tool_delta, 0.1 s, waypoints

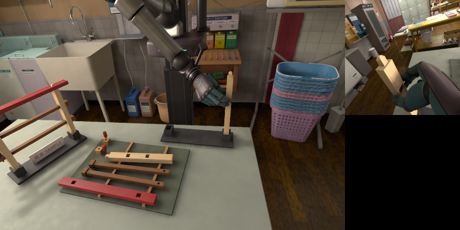R 168 389 669, 81 56 -17, -19 -3 -98, 27, tips 18 24 126, 22 67 126, 4 65 126, -10 40 66, -21 39 60. Base. Camera 590, -4 55 83, 100 8 0

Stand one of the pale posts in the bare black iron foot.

R499499501501499501501t500499500i500501500m500501500r500499500l501500500
